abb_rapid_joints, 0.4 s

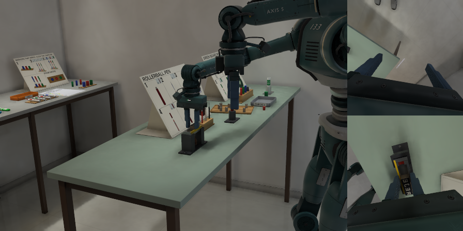R joints 73 11 -82 63 -106 86 -14, 547 -46 97, 0 1 -100, 91 -41 0, 27. L joints -26 118 25 101 114 -82 21, 419 407 306, 0 0 -100, 0 100 0, 110. Torso joints 494. Base. Camera 487 1412 543, 9 -96 -27, -100 -8 -4
T_ROB_R: MoveAbsJ [72.9,11.3,-82.4,63.2,-106.5,85.7,-14.5], vmax, fine, tool0;
T_ROB_R: g_MoveTo 26.8;
T_ROB_L: MoveAbsJ [-26.0,118.5,24.6,100.6,114.4,-81.6,21.2], vmax, fine, tool0;
T_ROB_L: g_MoveTo 110.0;
Set_torso [493.6];
Set_base [0.0,0.0,0.0];

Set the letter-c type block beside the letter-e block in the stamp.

T_ROB_R: MoveAbsJ [74.2,14.9,-81.5,68.3,-105.2,88.2,-11.9], vmax, fine, tool0;
T_ROB_L: MoveAbsJ [-25.9,118.5,24.6,100.7,114.4,-81.6,21.3], vmax, fine, tool0;
Set_base [-0.1,-0.2,0.0];
